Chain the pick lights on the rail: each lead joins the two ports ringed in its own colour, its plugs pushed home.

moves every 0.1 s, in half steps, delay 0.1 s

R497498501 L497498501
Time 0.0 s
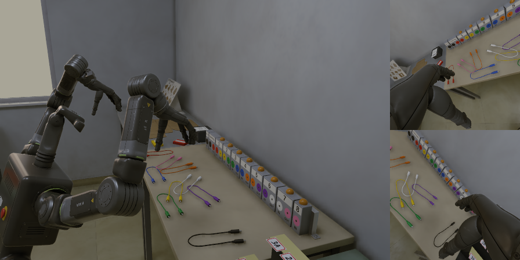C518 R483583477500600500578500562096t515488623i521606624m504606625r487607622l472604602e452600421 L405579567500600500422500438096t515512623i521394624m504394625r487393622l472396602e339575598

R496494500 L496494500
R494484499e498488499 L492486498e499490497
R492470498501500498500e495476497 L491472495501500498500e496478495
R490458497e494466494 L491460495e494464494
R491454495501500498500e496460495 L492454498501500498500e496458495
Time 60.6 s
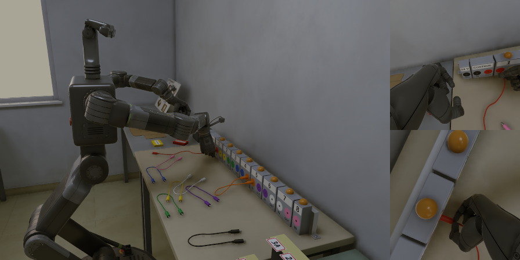C518 R522653635507571570524567430000t516538607i519555609m507545563r490543556l478542551e485590547 L484614663520595475422500438012t518472607i517434607m506457574r490460566l478461560e386563700

R523496497
hold
hold
R511498497t502507496i501493496 L504500498500510500500
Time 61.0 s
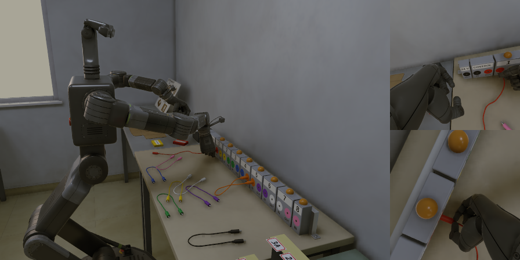C518 R522653635507571570524567430000t516538607i519555609m507545563r490543556l478542551e485590548 L483614663520595475422500438012t518472607i517434607m506457574r490460566l478461560e386563700

R502498497t500502499i500498499 L501502498498524499500
R501498498t500499500i500501500 L497508498497540501500
R499498497t500498500i500502500 L489512496497552501500
R499496495t500498500i500503500 L480516490497562498500
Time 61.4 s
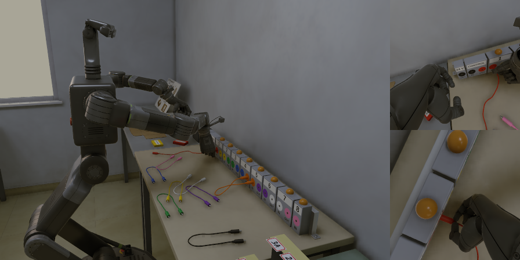C518 R522653635508571570524567430000t516538607i519555608m507545563r490543556l478542551e486591547 L483615663515594471412499453012t518472607i517434607m506457574r490460566l478461560e383563700

R496490491t500497500i500503500 L474520489495568497500
R487478483t500494501i499506500m500500502r500499501l500499501 L469524486494572499500
R478462475500498500500t501491501i499509500m500499506r500498504l500499504 L467526485496572500500
R475446452494490499500r500499503l500499503 L466528482496574500500
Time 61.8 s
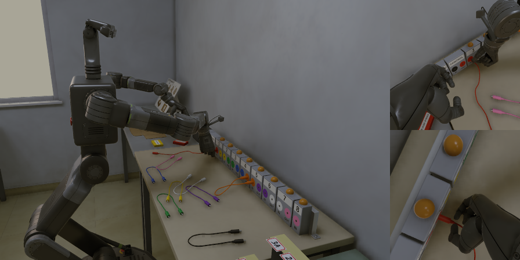C518 R521651633508571570524567430005t516533607i518561608m507544564r490542557l478541552e487590545 L477620661500593464400499496012t518472607i517434607m506457574r490460566l478461560e378565700

R476432432489480496500t501497499m500500506r500499506l501499505e536462433 L465530481496574500500
R485426409484470492500m500500505r500499505l501499504e538452418 L463532480494574499500
R490424392481462489500i500500499m500500504r500499505l501499504e536446405 L461534479496574500500
R498426382479458488500m500500503r500500502l500500502e528446398 L460536478495574501500
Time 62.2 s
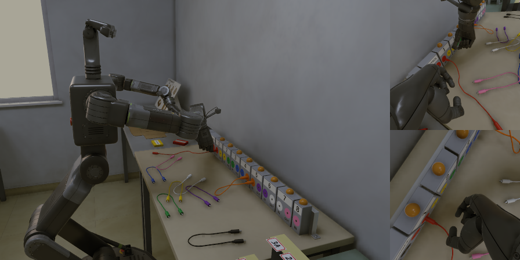C518 R517638620502576565537560429012t517528607i518567608m507544572r490540564l479539558e493584532 L470626658483592465410499543012t518472607i517434607m506457574r490460566l478461560e382568700

R501430377479456485500r500500502e520446393 L460540478496574502500
R507434376480456483500l500500501e511448392 L460542478496574502500
R508440374480454483500e502450387 L461544479498574503500e566518488
R511444373481454481500 L462544477500572504500e568520485
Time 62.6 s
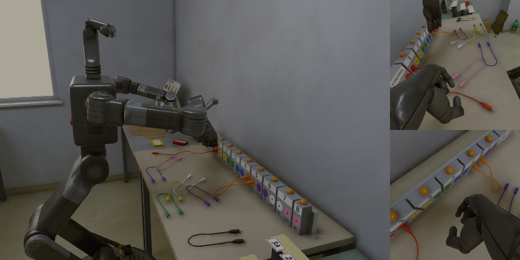C518 R517626596493584554562546436012t517528606i518566607m507544574r490540566l479539559e498574511 L462634654466591475441500581012t518472607i517434607m506457574r490460566l478461560e391572699

R513446373482454480500 L462546477500574504500e570520481
R515450374484454476500 L462548477500572504500
R514456371485452475500 L463552480500572504500
R517460370489450472500 L468550483500566504500
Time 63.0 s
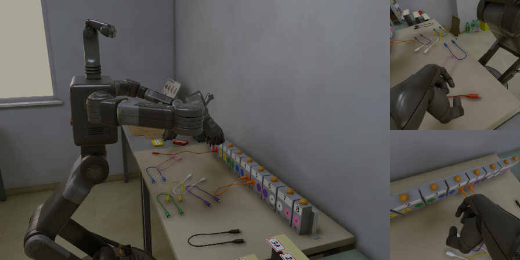C518 R520616571491591541585528455012t517528606i518566607m507544574r490540566l479539560e494566488 L454644651456589494486500599012t518472607i517434607m506457574r490460566l478461560e404576695

R516468372490448471500 L476546486500556504500
R516480384491450472500 L485542491501540503500
R513494401493454473500e414498395 L488538493501524503500e529514482
R509510431496466479500 L492524498
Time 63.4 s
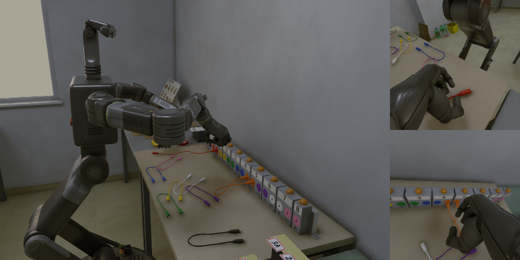C518 R524611548497594533598509485012t517528606i518566607m507544574r490540566l479539560e481564462 L450653649454588509520500598012t518472607i517434607m506457574r490460566l478461560e414581691

R503518460498478487500 L498508499500504500500
R500516484499490495500
R500508496
hold
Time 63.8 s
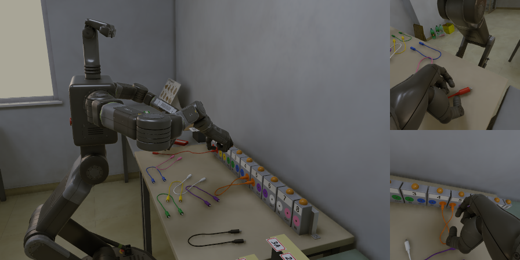C518 R525614540500595531600500498012t517528606i518566607m507544574r490540566l479539560e471565451 L450655649454588511523500597012t518472607i517434607m506457574r490460566l478461560e416582689

hold
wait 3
R496498502 L498498503
hold
hold
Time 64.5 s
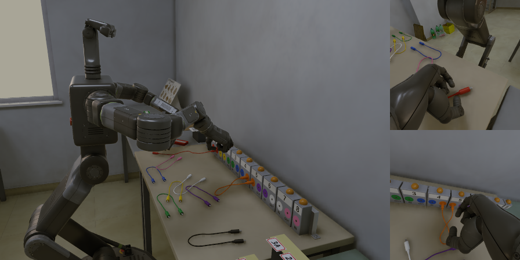C518 R525614540500595531600500498012t517528606i518566607m507544574r490540566l479539560e471565451 L450655649454588511523500597012t518472607i517434607m506457574r490460566l478461560e416582689

hold
L492514493501498498500t500497500i500502500
L488530488501496498500t500498499
L487538487t500496498i500504498m500500498r500500498l501500498
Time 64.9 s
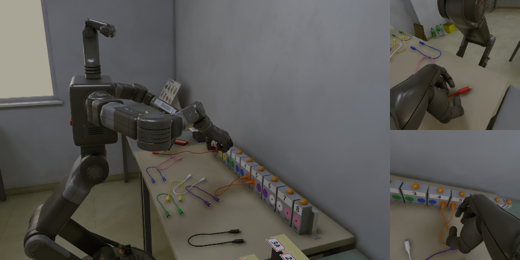C518 R525614540500595531600501498012t517528606i518566607m507544574r490540566l479539560e471565451 L449657649454588511522500597010t518471607i518435608m506457574r490460566l478461560e415582689

L491534492498498499500t500500499i500501500m500499500r500501500l501500500
L493526496t500498499i500502499r500500499l500500499
L497518498t500500501i500500501r500500501l500500501
L498510499i500501500
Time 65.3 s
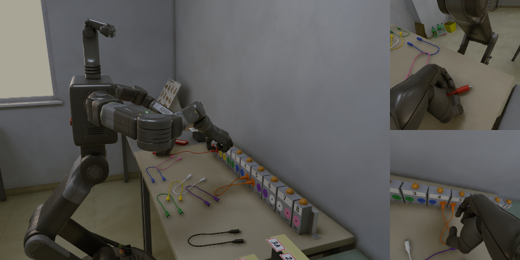C518 R525614540500595531600501498012t517528606i518566607m507544574r490540566l479539560e471565451 L448663647454588510521500598007t518469605i518437607m507456574r490460565l479461559e415586689

Lt500497499i500504499m500500498r500500499l500500499
Lt500493498i501507498m500500497r500500497l501500497
R499498502 Lm500500497
Li500502500m500500497r500500497l501499497
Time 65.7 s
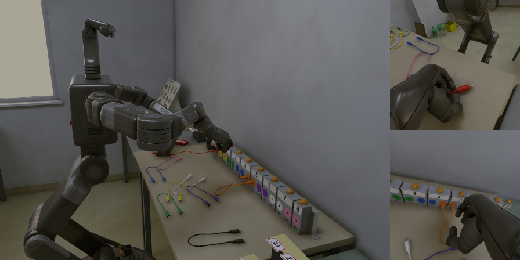C518 R525614540500595531600500498012t517528606i518566607m507544574r490540566l479539560e471565451 L448664647455589510521500598000t518464604i519443605m507456571r490460564l479461557e415586688

Lt499501502i499499502m500500497r500500497
Lt499501501i500500501m500500497r500500497l500500498
Lt500499500i501502500m500500497r500500497l500500498
Lt500497499i501503499m500500497l500500498
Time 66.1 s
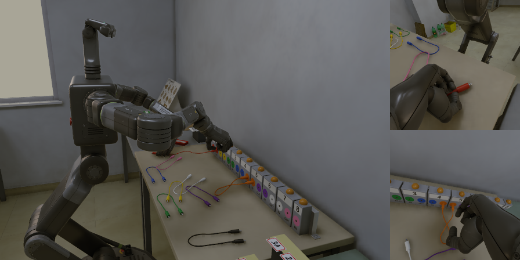C518 R525614540500595531600500498012t517528606i518566607m507544574r490540566l479539560e471565451 L448664647455589510521500598000t518463604i519444606m507456568r490460560l479460554e415586688

Lt500495499i501505499m500500497r500499498l500499498
L499494502t500495499
L504482500i500505498m500499498r500499498l500499499
L512470500502490501500i500505498l500499499
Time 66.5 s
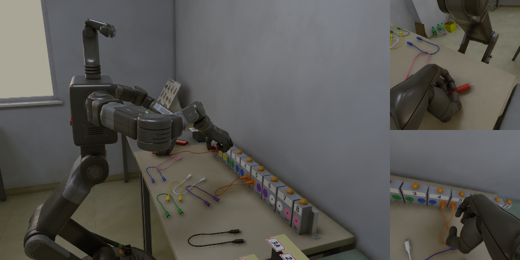C518 R525614540500595531600500498012t517528606i518566607m507544574r490540566l479539560e471565451 L448663647455589510521500598000t518462605i520445607m507456564r490459558l479459552e415586688

L520464498503474499500t500497499i500503499r499499499l500499499
L524466498505456499500t500498500i500502500r499498500e478480517
L529468499505442499500m500500501l500500501e469478521
L532472501507434500500e461476523
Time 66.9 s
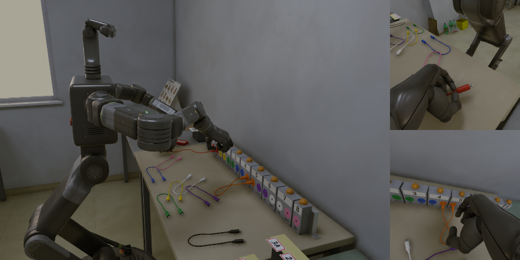C518 R525614540500595531600501498012t517528606i518566607m507544574r490540566l479539560e471565451 L452657647454589503501498600000t518462606i519445607m507455563r490458557l478458551e413584690

L535474500507430500500t500497499i500503499m500501502r500500501l501501501
L535478500507430500500
L534480497506430501500
L534484497506430501500i501503498
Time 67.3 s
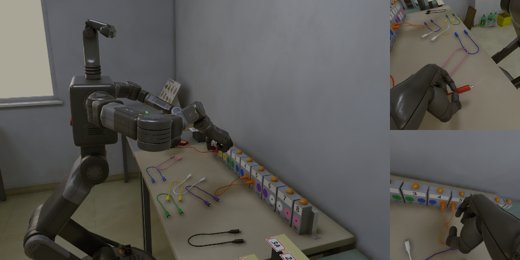C518 R525614540500595531600500498012t517528606i518566607m507544574r490540566l479539560e471565451 L459653646456589486456493590000t518462606i519445608m507456565r490458558l479459552e405580694

L534486497505432503500
L536486498505430503500e471480510
L536488498505430503500e476476509
L536488498507430504500e481474508
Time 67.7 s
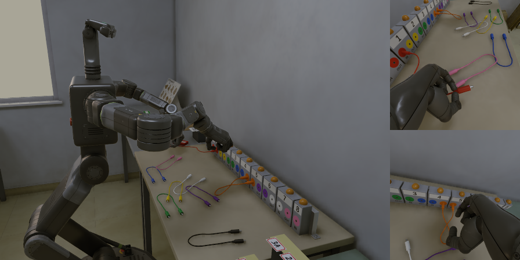C518 R525614540500595531600500498012t517528606i518566607m507544574r490540566l479539560e471565451 L467650645464589470421488560000t517462606i519445608m507456565r490458558l479459553e398577697

L534490497506430506500e490476505
L534490497503432507500t500496498i500504498e495474504
L533492496501434505500t501495498i501505498m500499499r500500499l500500499
L533494496500434507500t501496498i501504498
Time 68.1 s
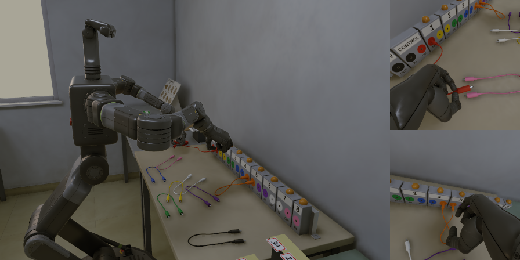C518 R525614540500595531600500498012t517528606i518566607m507544574r490540566l479539560e471565451 L474649644477589460403484519000t517462606i519445608m507456565r490458558l479459552e396572698

L531496495500434507500e508504498
L533496496500432507500i500504498e512516496
L533496496500432507500t500495498
L537494497499430506500t501494497i501505497m500500499r500499499
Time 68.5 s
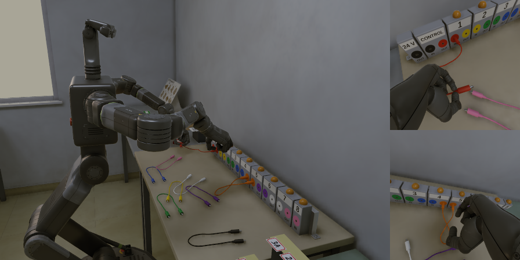C518 R525614540500595531600501498012t517528606i518566607m507544574r490540566l479539560e471565451 L481648643492588453405479476000t518462606i519445608m507455564r490458557l478459552e397572698

L535496496499428506500t501495498l500499499
L535498496497428505500t501494497m500500499
L535500496497428505500i501506497
L535500496494428506500t501493496i501507496e557522476
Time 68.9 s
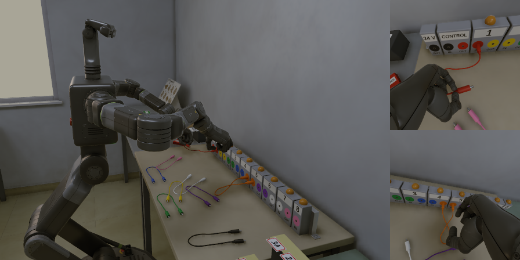C518 R525614540500595531600500498012t517528606i518566607m507544574r490540566l479539560e471565451 L489648642511587452427475437000t518462606i519445608m507455563r490457556l478458551e403576696

L534502494494430506500t501492496i501508496e558520474
L532502493495430504500e564520466
L532504493495430504500e561524464
L532506493493428503500e560524462
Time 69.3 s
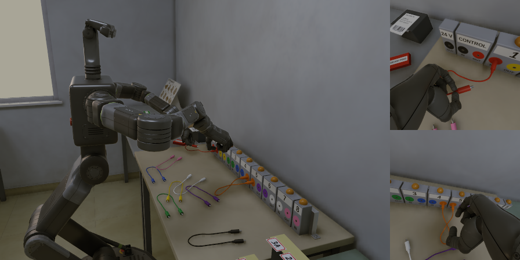C518 R525614540500595531600500498012t517528606i518566607m507544574r490540566l479539560e471565451 L496649642529586459464470412000t518462607i519445608m507455563r490457556l478458551e414581691

L531508495492430502500t501493496i501507496e558526458
L526510495492432502500t501494497i501506497e555526456
L524510496493436500500i501505497r500500499e550526455
L521512496496446500500t500496498i500504498r499500500l500500501e536532459
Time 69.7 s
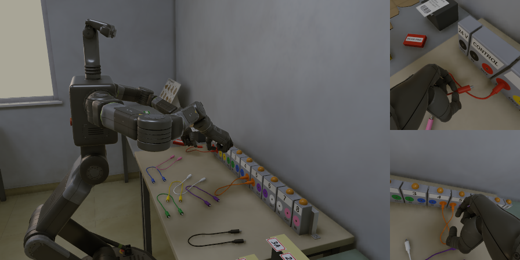C518 R525614540500595531600501498012t517528606i518566607m507544574r490540566l479539560e471565451 L503650641544585471508465407000t518462607i519445608m507455563r490457556l478458551e425586683

L517516499497462501500m500500501r500500501l501501501e523538465
L513514501498476499500e513532475
L508510502m500500502l501501501
hold
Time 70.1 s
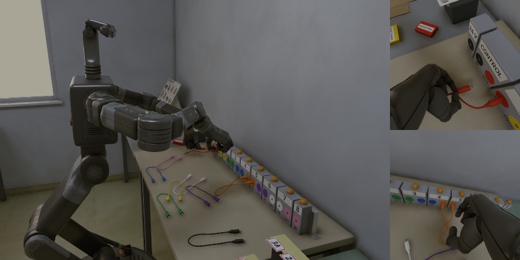C518 R525615540500595531600501498012t517528606i518566607m507544574r490540566l479539560e471565451 L506653641550585481530463412000t517462607i519445608m507455564r490457557l479459552e431592676

hold
hold
L512496507500494496500e502512492
L527494514501490494500e505520484
L535496516e511516481
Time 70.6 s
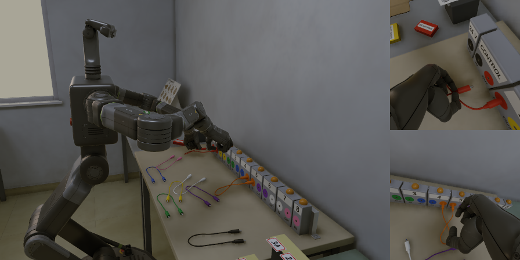C518 R525614540500595531600501498012t517528606i518566607m507544574r490540566l479539560e471565451 L508653642551584482531463413000t517462607i519445608m507455565r490457557l479459552e431593675

L533496515501496498500
L524496510
L517496506
L510498506
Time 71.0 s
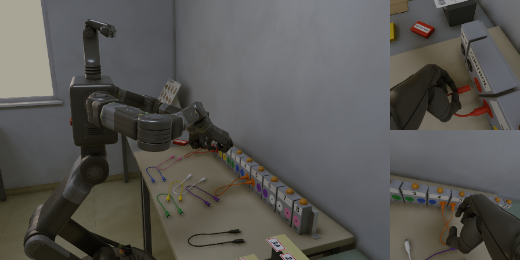C518 R525615540500595531600501498012t517528606i518566607m507544574r490540566l479539560e471565451 L514653644553583485534463414000t517462607i519445608m507455565r490457557l479459552e433595672

L510498506
L510498506
L513496505
L515496507t501495498r500501501
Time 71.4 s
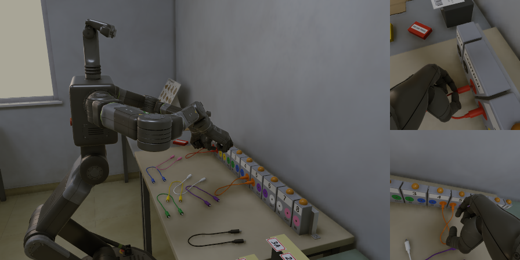C518 R525614540500595531600500498012t517528606i518566607m507544574r490540566l479539560e471565451 L517653645553583485534463414000t517462607i519445608m507455565r490457557l479459552e434595671

L517494510t501495497i501505497m500500499r499500500
L521494512t501494497i501506497r500500499l500499499
L522492513t502493496i502507496m500500498
L523492509i501508496r500499499
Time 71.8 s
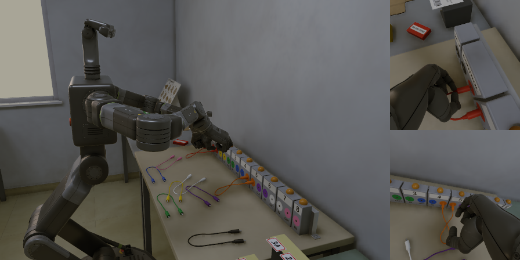C518 R524614540500595532600500498012t517528606i518566607m507544574r490540566l479539560e471565451 L518653646552584485534463414000t516461606i519444608m507455564r490458557l479459552e435595670

Lt502492496i501509496
L516494508i502509496
Lr500500499
hold
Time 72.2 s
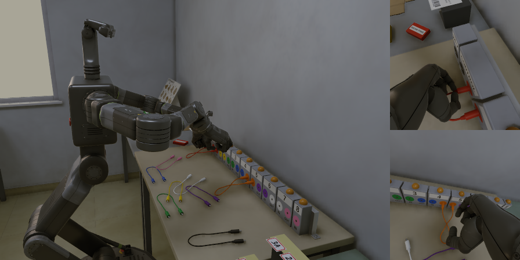C518 R524614540500595532600500498012t517528606i518566607m507544574r490540566l479539560e471565451 L518653646552584485534463414000t516461606i519444608m507455563r490457556l478458551e436595670

L512494507t502494496i501507496m500500501r500501500
L505496503t501500498i500500498m500501505r500502504l501501503
L500496500t501508501i499492500m500502508r500502508l501503505
L499498502t501511501i499490500m499500506l500502504
R494500510500502500500 L496496502t500511502i498490501m499500506
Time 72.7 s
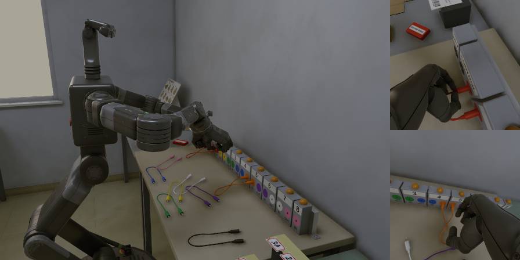C518 R525614540500595531600500498012t517528606i518566607m507544574r490540566l479539560e471565451 L519653646553583485534463414000t517463605i519442607m507457568r490459560l479460554e435595670

R481504524500508500500 L492494502t500505500i499495500r500500502l500500502
R465510547500512500500 L483484501i500499500m500500502r500500502
R450516568498514499500 L474472501m500500501
R440522585498514499500e566512577 L465454504502506501500l500500502e481476531
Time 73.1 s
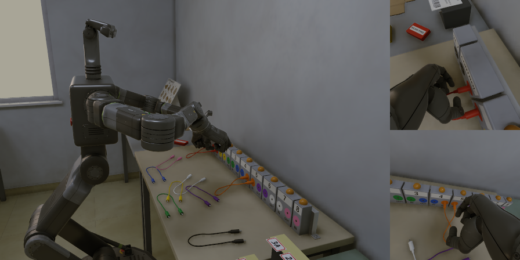C518 R522616544501595532600501494012t517528606i518566607m507544574r490540566l479539560e474566454 L518652646553583485534463414013t517473607i517433608m506457574r490459565l478461557e435595671

R431528599497514501500e575518601 L457434514503516502500e472464544
R428530604497514501500e575524620 L449418530507528504500e458452559
R426532607498514499500e568532636 L444408546509540508500e444442567
R426534607498514499500e557538646 L444404558512548507500
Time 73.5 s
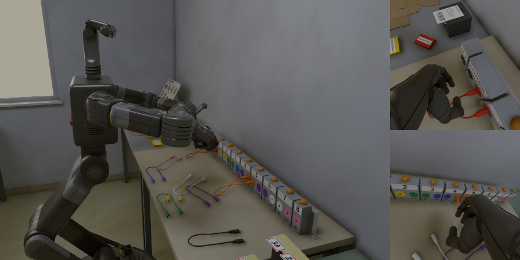C518 R510621562504595530599501485012t517528606i518566607m507544574r490540566l479539560e488570473 L510640648550584482526465410013t517473607i518433608m506457574r490459566l478461559e429588679

R426534607500512500500e541540653 L448402567515554507500
R426536605499512502500e526542655 L450408572517556506500
R427536603499512502500e510544655 L452410576517558506500
R427538603498512499500e494548655 L453414579519562504500
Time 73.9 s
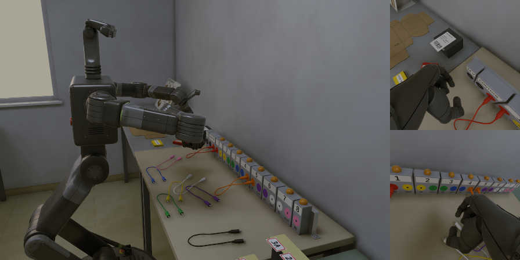C518 R497628582507595529597500476012t517528606i518566607m507544574r490540566l479539560e496577501 L500623660539589475495475403013t517473607i518433608m506457574r490459566l478461559e414576691

R427538603498512499500e478548650 L456418581521564501500
R428540604500512500500e464546642 L460428579520564498500
R429542602499512502500e453544633 L464438576519564495500
R431546599500512500500e437560621 L469454568519560495500
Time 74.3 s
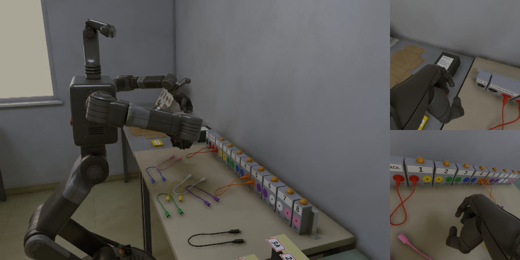C518 R483636603509596527595500468012t517528606i518566607m507544574r490540566l479539560e493586531 L491608676527592473456487411013t517473607i518433608m506457574r490459566l478461559e394568698

R431550596500512500500e419578608 L473472556517554494500
R434552591500514500500e411580594 L480492542513544494500
R444552578500512500500e412568578 L487510525508530495500
R459550557500510500500e425552555 L493516512505516499500
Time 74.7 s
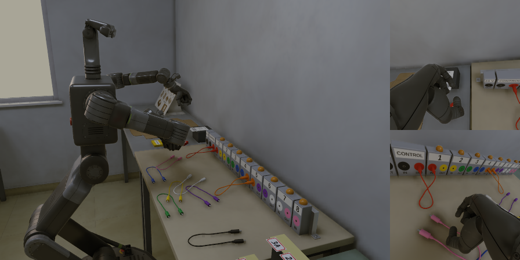C518 R469646622511596525591500460012t517528606i518566607m507544574r490540566l479539560e479599552 L485602688521594474427498432013t517473607i518433608m506457574r490459566l478461559e380566700

R474544536e445540530 L499510502503506499500
R488532516e464528513
hold
R498502499502500501500
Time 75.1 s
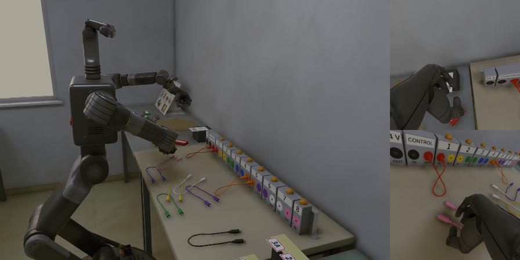C518 R463655631512596524589500455012t517528606i518566607m507544574r490540566l479539560e467608559 L484604690520595475422500437013t517473607i518433608m506457574r490459566l478461559e378566700

hold
hold
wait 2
R502498497 L500498496
hold
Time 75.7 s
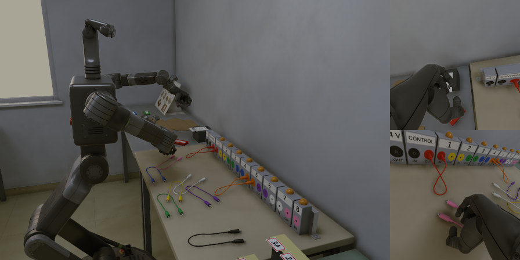C518 R463655631512596525589501455012t517528606i518566607m507544574r490540566l479539560e467609559 L484604690520595475422500437013t517473607i518433608m506457574r490459566l478461559e378566700

hold
R499498497
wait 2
R509514496501502498500t500503500i500498500e490514497
R517528494t500503499i500498499m500500499r500500499l500500499e485526491
R519538492498504499500t500502500i500498500m499500500r499500500l501500500e485526491
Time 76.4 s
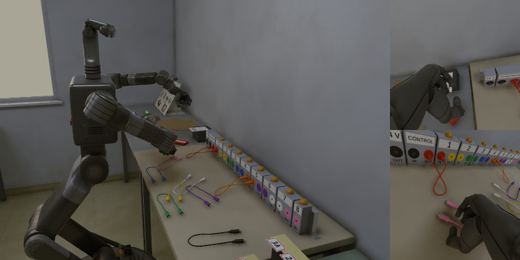C518 R464656631512596525589500455011t517529607i518566607m507544574r490540566l479539560e466609559 L484604690520595475422500437013t517473607i518433608m506457574r490459566l478461559e378566700

R515534495t500500499
R508526498t500502499i500497499m500500499r500500499l500500499
R504518498t500499500i500500501m500500501r501500500l499500500e489514496 L499496497
Rt500502500i500497500m500500499r500500499l500500499
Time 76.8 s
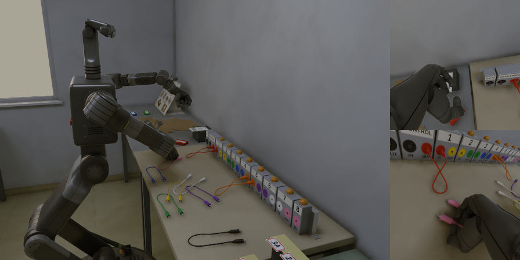C518 R467663630513596524588500453008t517531605i518564607m506544574r490540566l479539559e464613557 L484604690520595475422500437013t517473607i518433608m506457574r490459566l478461559e378566700

Rt500500501i500499501m500500501r500500501l501500501
Rt500501501i500498500r499500500l501500500
Rt500504499i501496498m500500498r500501498l500500498
Rt500507497i501493497m500500497r500500497l500500497
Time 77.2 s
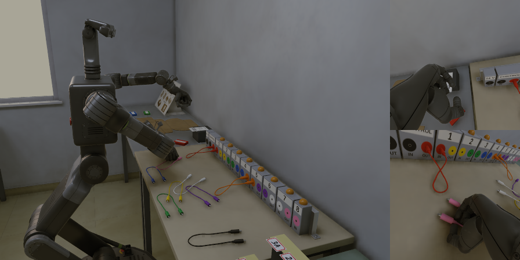C518 R467664630513596524589500454005t518532605i518562607m506543574r490540566l479539559e463614556 L484604690520595475422500437013t517473607i518433608m506457574r490459566l478461559e378566700

Rt500508497i501493497m500500497r500500497
Rt501506498i501494498m500500497r500500497l501501498
Rt501504499m500500497r500500497l501501498
Ri500496500m500500497r500500497l501501498
